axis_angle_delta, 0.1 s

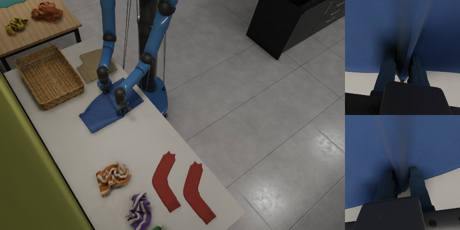R 469 -72 817, 1 0 -100, 87 -50 1, 23. L 584 124 817, 1 0 -100, -86 50 -1, 23. Base. Camera 1568 777 2554, -54 -15 -83, -38 92 8

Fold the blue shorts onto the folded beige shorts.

right position: 0.0 0.0 -0.3; rotation: -0.28 0.96 -0.06 0.3; gripper: 2.2
left position: -0.1 0.1 -0.3; rotation: -0.04 0.86 0.50 0.6; gripper: 2.2
base: 0.0 0.0 0.0
